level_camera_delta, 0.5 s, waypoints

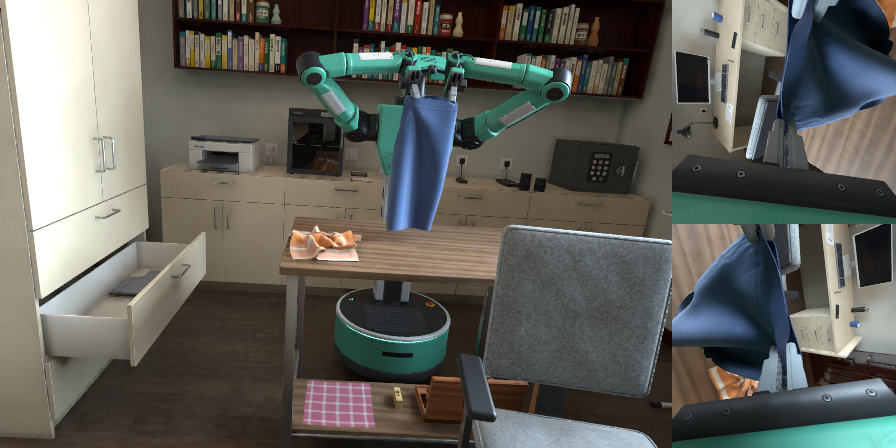R 285 -38 1625, 12 66 -74, -2 -75 -67, 7. L 412 -40 1625, -16 66 -73, 1 74 67, 3. Base. Camera 909, 2 26 97, 100 -6 0

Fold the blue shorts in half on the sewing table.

R499501500500500500499 L500501500500500501502 B500500500
